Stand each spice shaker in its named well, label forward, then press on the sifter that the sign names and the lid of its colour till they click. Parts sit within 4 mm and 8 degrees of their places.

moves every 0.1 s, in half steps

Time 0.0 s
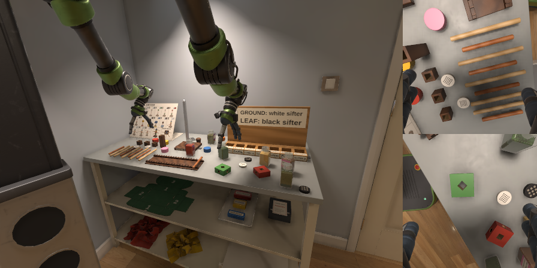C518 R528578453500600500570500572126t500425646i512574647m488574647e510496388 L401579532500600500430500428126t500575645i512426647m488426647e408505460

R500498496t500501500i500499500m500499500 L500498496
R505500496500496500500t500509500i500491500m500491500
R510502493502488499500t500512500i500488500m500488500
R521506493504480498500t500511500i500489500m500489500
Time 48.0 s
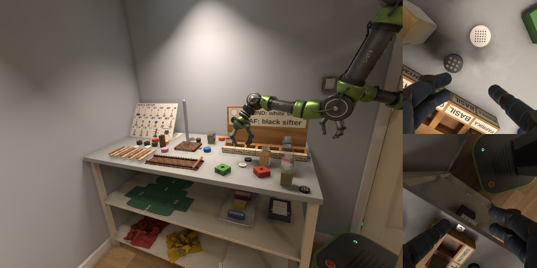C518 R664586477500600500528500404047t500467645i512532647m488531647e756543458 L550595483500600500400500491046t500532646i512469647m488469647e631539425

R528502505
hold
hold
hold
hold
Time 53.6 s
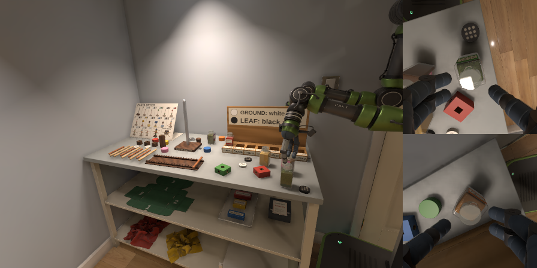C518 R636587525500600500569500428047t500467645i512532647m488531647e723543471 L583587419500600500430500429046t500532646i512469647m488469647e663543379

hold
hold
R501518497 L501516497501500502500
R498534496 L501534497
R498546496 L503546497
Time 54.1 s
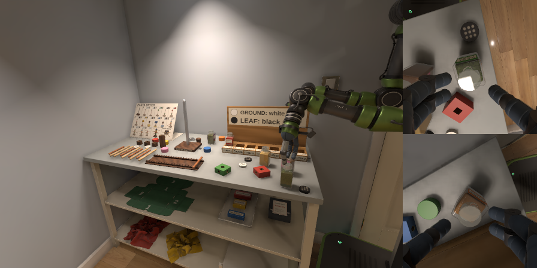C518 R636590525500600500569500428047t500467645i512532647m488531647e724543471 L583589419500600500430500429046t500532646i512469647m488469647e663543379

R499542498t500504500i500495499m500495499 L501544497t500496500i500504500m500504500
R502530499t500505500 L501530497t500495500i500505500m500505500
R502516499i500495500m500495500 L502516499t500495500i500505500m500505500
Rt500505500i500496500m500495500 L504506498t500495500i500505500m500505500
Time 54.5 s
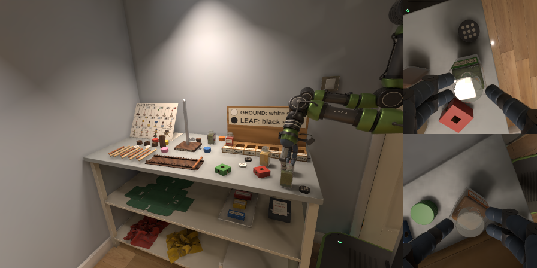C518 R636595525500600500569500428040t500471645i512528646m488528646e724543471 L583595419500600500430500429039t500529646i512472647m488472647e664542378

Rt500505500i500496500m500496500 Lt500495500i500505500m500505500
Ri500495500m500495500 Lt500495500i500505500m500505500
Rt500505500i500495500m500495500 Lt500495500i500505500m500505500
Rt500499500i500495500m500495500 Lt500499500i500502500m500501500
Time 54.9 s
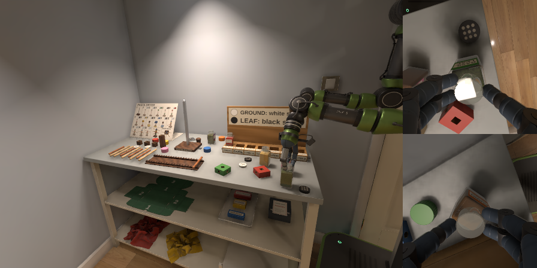C518 R635596525500600500569500428030t500476645i512523647m488522647e724543471 L583596419500600500430500429029t500524646i512477647m488477647e664542378

Rt500499500i500501500m500495500 Lt500496499i500503499m500502499
Rt500503499i500498499m500499499 Lt500494498i500504499m500504499
R502498499t500508498i500497499m500498499 L500498500
R502490499t500506498m500500499 L500490500t500494498i500505499m500505499
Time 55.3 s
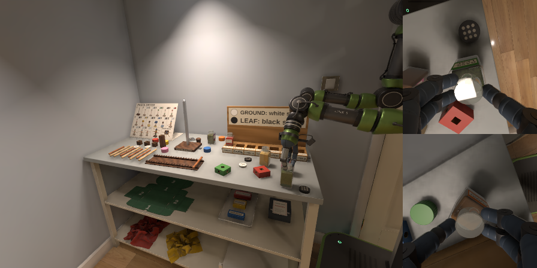C518 R636596525500600500569500428029t500476645i512522646m488521646e724543471 L583596419500600500430500429028t500523646i512478647m488477647e664542378

R502478499t500504499m500498499 L502478499
R502458499 L502456499
R502444499 L504444498
R502450499 L502450499
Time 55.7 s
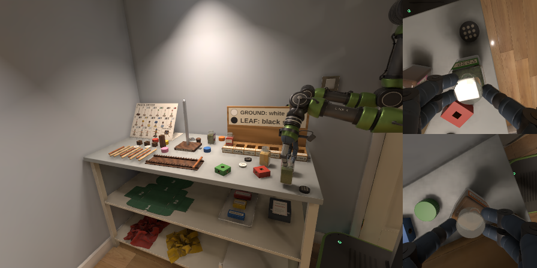C518 R636592525500600500569500428028t500476645i512522647m488522646e724543471 L583592419500600500430500429028t500523645i512478647m488477647e663542378

Rt500504499i500496499m500497499
Rt500505499m500496499
Ri500495499
hold
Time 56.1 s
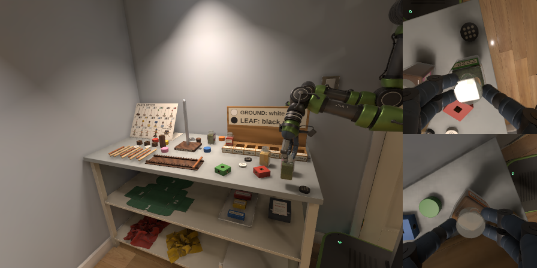C518 R636587525500600500569500428028t500477645i512522647m488521646e723543471 L583587419500600500430500429028t500523645i512478647m488477647e663543379

hold
R516484491 L492490512500508500500
R531470482 L480484529500516500500
R552456468 L465474550500526500500
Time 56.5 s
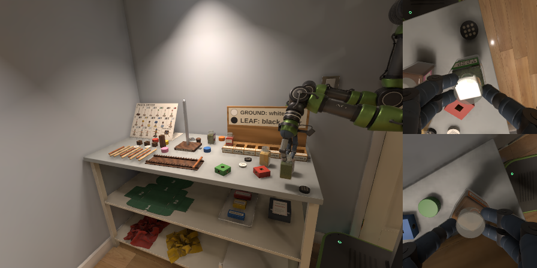C518 R636586524500600500569500428028t500477645i512522647m488521646e725543470 L582586420500600500428500430028t500523645i512478647m488477647e662543380

R569452458 L455468566501534502500
R585450449 L448464580499542503500
R595450443 L442464587499546503500
R597452442 L440466592499548503500
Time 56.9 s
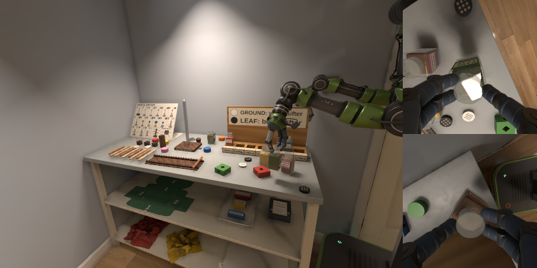C518 R650577516500600500569500428028t500477645i512522647m488521646e736542464 L573581433499600499414499449028t500523645i512478647m488477647e653543387

R593458443 L441470594498548501500
R576470453 L444476595498548501500
R556486464 L445480599501548502500
R534500478 L451484601501548502500
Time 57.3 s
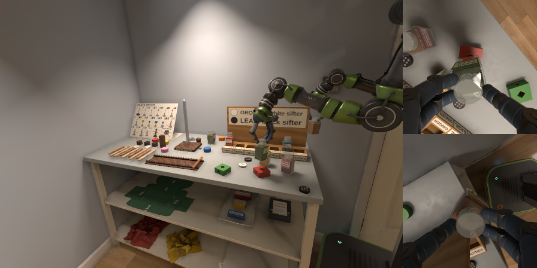C518 R663572508500600500569500428028t500477645i512522647m488521646e750539458 L564577449499600498403498474028t500523645i512478647m488477647e643541397

R519510489 L456488603501548502500
R511512495 L464490606500548500500
R507510497 L472494609500548500500
R505506496 L479498610499548498500
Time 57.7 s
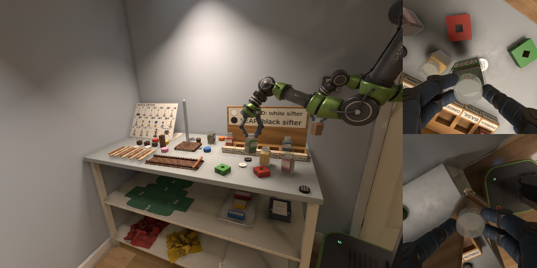C518 R665574507500600500569500428028t500477645i512522647m488521646e753538456 L557576467499600498400499502028t500523645i512478647m488477647e634538407

L487500613501548497500
L491504613501548497500i500506498
L496506615502548499500
L499512616502548499500
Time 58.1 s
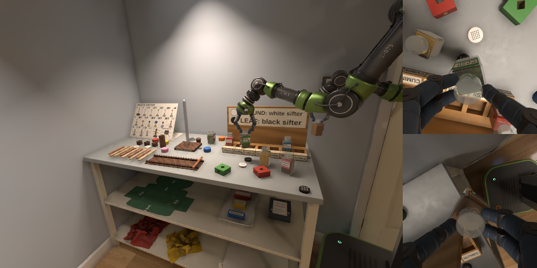C518 R665574507500600500569500428028t500477645i512522647m488521646e753538456 L555577486500600498404500529028t500523645i512478647m488477647e628533417

L501514616501548497500
L504518612501546497500
L504520603503542497500
L505520590504536498500
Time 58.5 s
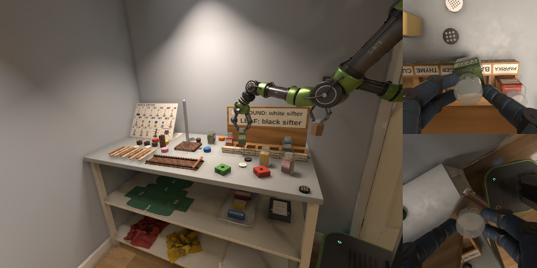C518 R665574507500600500569500428028t500477645i512522647m488521646e753538456 L555580505501600498416502554028t500523645i512478647m488478647e622526428

L505518575502530499500
L504514557502524499500
L503510540502518499500
L501506522
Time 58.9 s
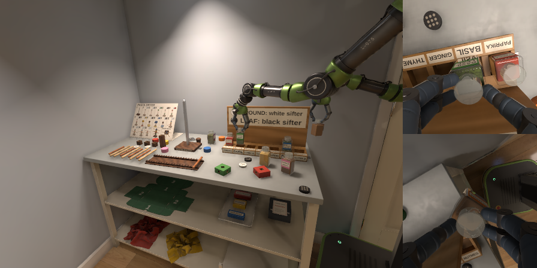C518 R666574507500600500569500428028t500477645i512522647m488521646e754538456 L555583516501600498425502566028t500523645i512478647m488478647e618519436

hold
hold
hold
hold
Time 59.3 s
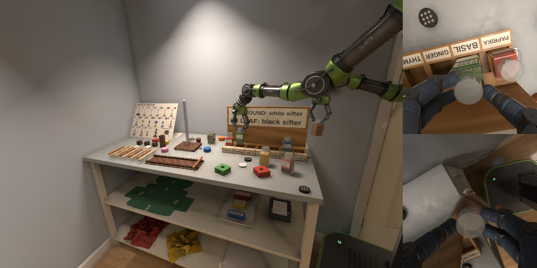C518 R666574507500600500569500428028t500477645i512522647m488521646e754538456 L555584517501600499426502567028t500523645i512478647m488478647e618518436

hold
hold
R499498498
L501498497500502500500
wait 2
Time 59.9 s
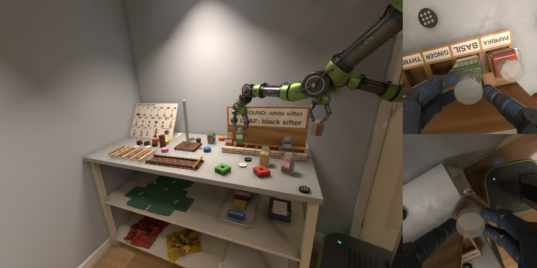C518 R665574507500600500569500428028t500477645i512522647m488521646e753538456 L555584517501600499427502568028t500523645i512478647m488478647e618518436

hold
L502504499
L502512499502498499500
L502516499
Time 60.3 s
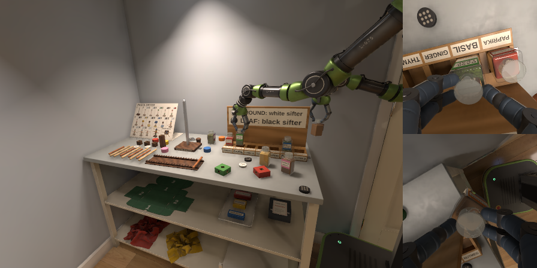C518 R665574507500600500569500428028t500477645i512522647m488521646e753538456 L555585518502600499426502568028t500523645i512478647m488478647e618518437

L502516499
L501516497
L501518497
hold
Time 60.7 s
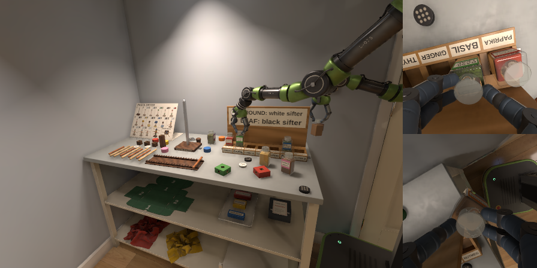C518 R665574507500600500569500428028t500477645i512522647m488521646e753538456 L555589518502600499426502567028t500523645i512478647m488478647e617517437

L501506497
hold
hold
hold
Ri500494498m500497500 L504510498500502500500
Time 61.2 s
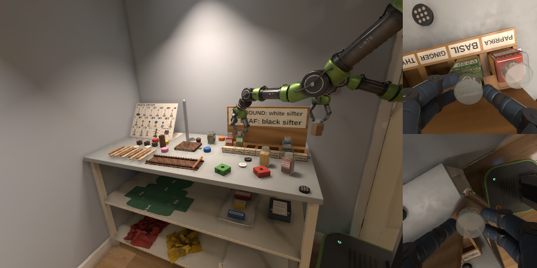C518 R665574507500600500569500428028t500477645i512522647m488521646e753538456 L555589518502600499426502567028t500523645i512478647m488478647e617517437

L504522498t500496499i500504499m500504499
L504524498t500499500i500501500m500501500
R501498497 L501514497t500501500i500499500m500499500
L501504497t500502500i500498500m500498500
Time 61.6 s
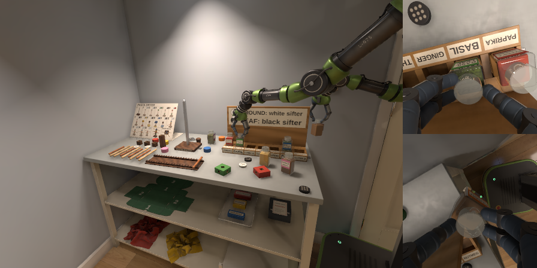C518 R665574507500600500569500428028t500476645i512522646m488521647e753538456 L555593518502600499427502568030t500524646i512477647m488477647e617516438

L501496497t500503500i500497500m500496500
L501478497t500504500i500496500m500496500
L502458495t500505500i500494500m500495500
L508454483501494502500t500504500i500496500
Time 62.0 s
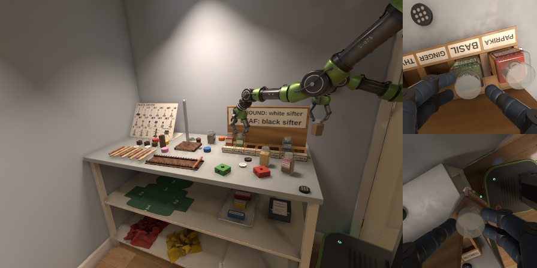C518 R665574507500600500569500428028t500476645i512522646m488521647e753538457 L555590518502600499427502568038t500528646i512473647m488473647e617517437

L515464469500488500500t500503500
L521476454500478500500t500503500i500497500m500497500
L525484443498468501500t500503500
L528488435498460501500
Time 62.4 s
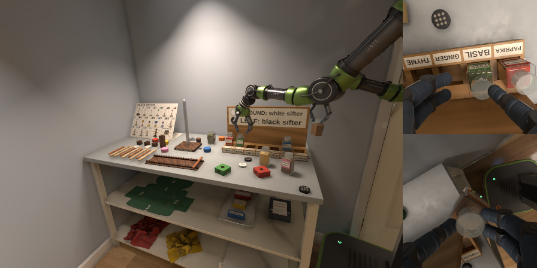C518 R665574507500600500569500428028t500476645i512522646m488521647e753538456 L558585510501600499418502558046t500532646i512469647m488469647e622524431

L528492431498456501500
L530492430500454500500
L530494430500454500500
L532494429498454501500
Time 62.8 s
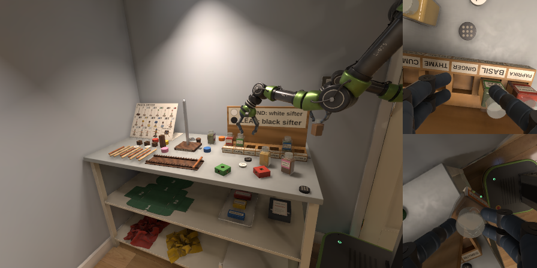C518 R665574507500600500569500428028t500476645i512522646m488521647e753538457 L563584500501600500407501538047t500533646i512469647m488469647e628531423

L530496430498454501500
L530496430498454501500
L530496430498454501500
L529496428498454501500
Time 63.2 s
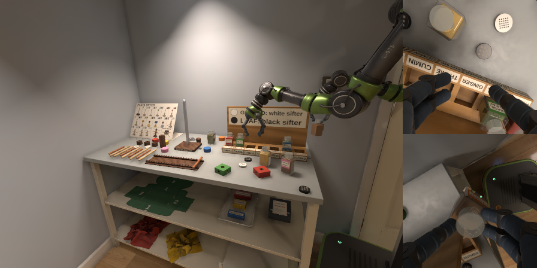C518 R665574507500600500569500428028t500476645i512522646m488521647e753538457 L568583488501600500400501509047t500533646i512468647m488469647e634535416

L531498427500454500500
L529498428500454500500
L532500429500454500500
L532502429498454501500
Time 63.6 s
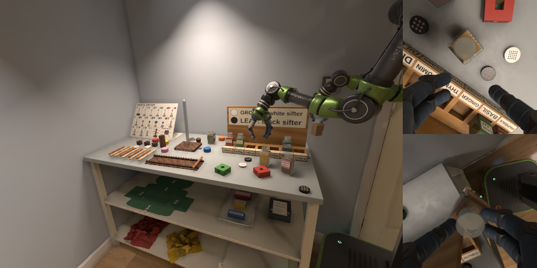C518 R665574506500600500569500428028t500476645i512522646m488521647e753538457 L573583476500600500402500482047t500533646i512468647m488469647e638538409

L530506430498458501500
L522512446498468501500
L514518463500478500500
L509520481500488500500
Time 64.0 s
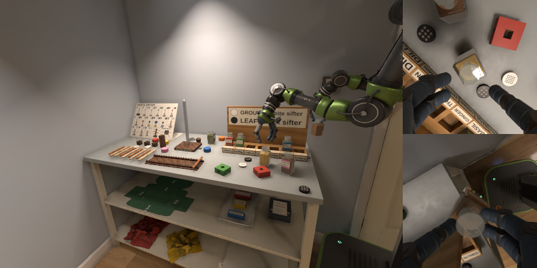C518 R665574506500600500569500428028t500476645i512522646m488521647e753538457 L576585467500600500407500464047t500533646i512468647m488469647e642540404

L506518489500492500500
hold
hold
hold
hold
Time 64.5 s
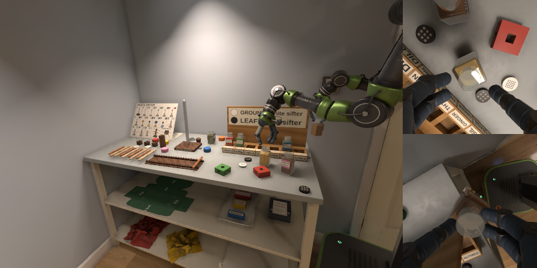C518 R665574507500600500569500428028t500476645i512522646m488521647e753538457 L577587467500600500407500462047t500533646i512468647m488469647e643540403

L499516498
L499534498
L499544498
L502542499t500496500i500505500m500505500
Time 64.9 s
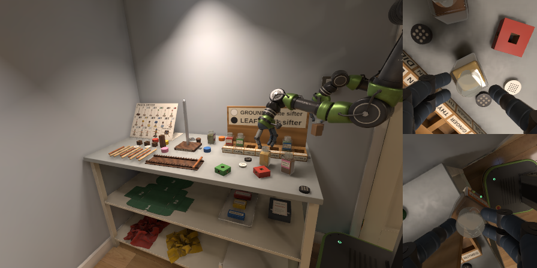C518 R665574507500600500569500428028t500476645i512522646m488521647e753538457 L577593467500600500407500462047t500533646i512469647m488469647e643540403

L502528499t500495500i500506500m500506500
L502516499t500495500i500506500
Lt500495500i500506500m500506500
Lt500495500i500506500m500506500
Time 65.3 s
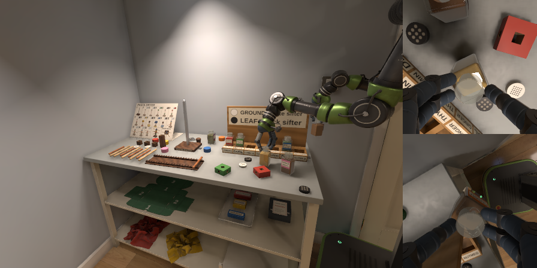C518 R665574507500600500569500428028t500476645i512522646m488521647e753538457 L577595467500600500407500462035t500527646i512475647m488475647e643540403

Lt500495500i500506500m500506500
Rt500504499i500495498m500496498 Lt500495500i500506500m500506500
Lt500498499i500502499m500502499
Lt500495498i500504498m500504498
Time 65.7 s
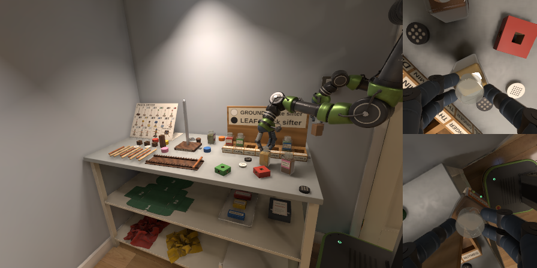C518 R665574507500600500569500428028t500476645i512522646m488521646e753538457 L577595467500600500407500462029t500525646i512478647m488479647e643540403

Lt500494498i500505498m500504498
Lt500493498m500505498
L501488497m500505499
L501476497
L502456499
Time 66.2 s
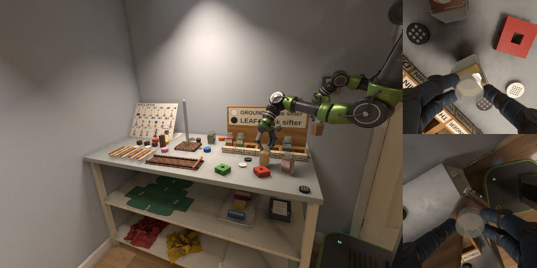C518 R665574507500600500569500428028t500476645i512522646m488521646e753538457 L577594467500600500407500462028t500524645i512479647m488479647e643541403

L502444499
L502452499
L502470499
hold
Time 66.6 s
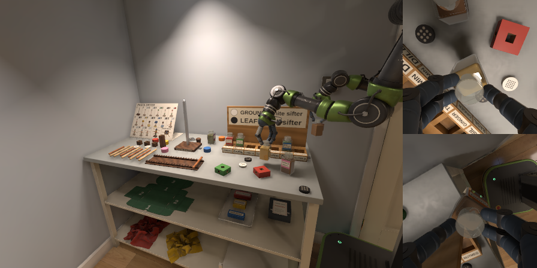C518 R665574507500600500569500428028t500476645i512522646m488521646e753538457 L577587467500600500407500462028t500524645i512479647m488479647e643540403

hold
hold
L501476497
L501454497
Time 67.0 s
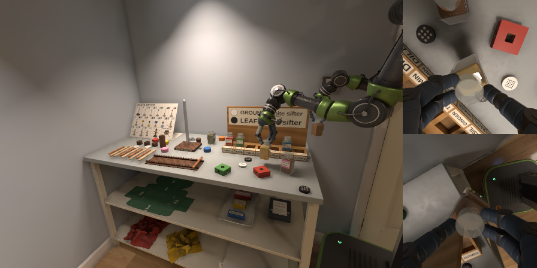C518 R665574507500600500569500428028t500476645i512522646m488521646e753538457 L577586467500600500407500462028t500524645i512479647m488479647e642540403

L499426498
L501416497
L502430499
L502454499
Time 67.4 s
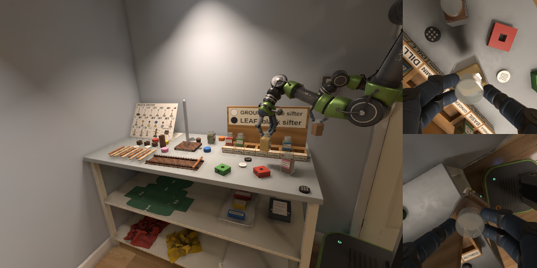C518 R665574507500600500569500428028t500476645i512522646m488521646e753538457 L577576467500600500407500462028t500524645i512479647m488479647e641540405

L502482499
L501498497
L501508497
L501510497
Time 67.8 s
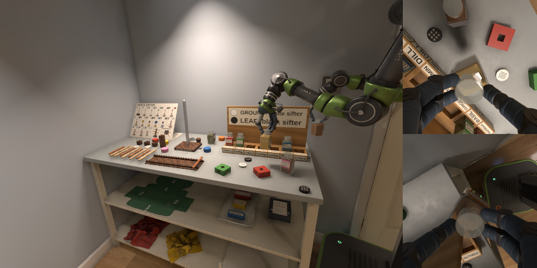C518 R665574507500600500569500428028t500476645i512522646m488521646e753538457 L577573467500600500407500462028t500524645i512479647m488479647e641540405

L502508499
L502506499
hold
hold
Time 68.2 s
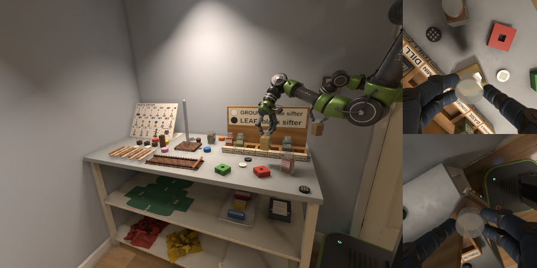C518 R665574507500600500569500428028t500476645i512522646m488521646e753538457 L577574467500600500407500462028t500524645i512479647m488479647e641540405

hold
hold
B498503499
B495510496
B492518492
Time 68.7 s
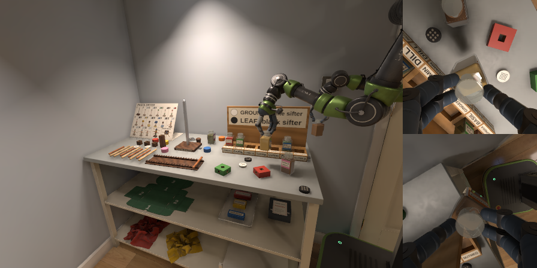C518 R665575506500600500569500428028t500476645i512521646m488521646e753538455 L577574466500600500407500463028t500524645i512479647m488479647e641540404

B488525489
B485531486
B482538483
B479544481
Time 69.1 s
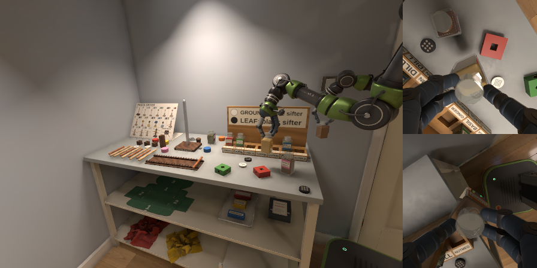C518 R666574494500600500566500425028t500476645i512521646m488521646e751538440 L575574458500600500406500466028t500524645i512479647m488479647e637540393

B476550478
B475555476
Rt500505499i500496499m500498500 B473559474
B471562473
